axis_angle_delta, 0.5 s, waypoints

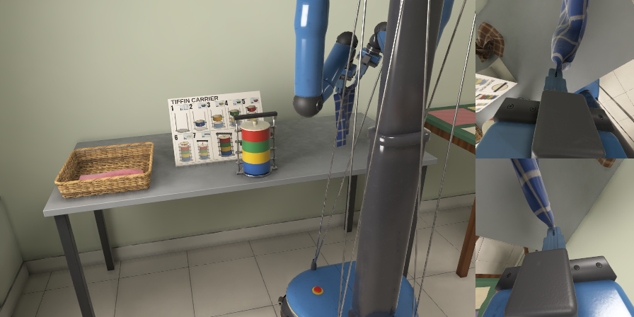R 509 -189 303, 28 28 -92, 65 65 39, 2. L 334 -12 303, 41 -13 -90, -69 -70 -21, 2. Base. Camera -1115 692 715, 90 -16 -42, -19 -98 -4

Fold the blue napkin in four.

right position: 0.4 -0.4 0.4; rotation: 0.57 -0.80 -0.16 0.5; gripper: 0.2
left position: -0.2 0.3 0.3; rotation: -0.25 -0.97 0.02 0.7; gripper: 0.5
base: 0.0 0.0 0.0
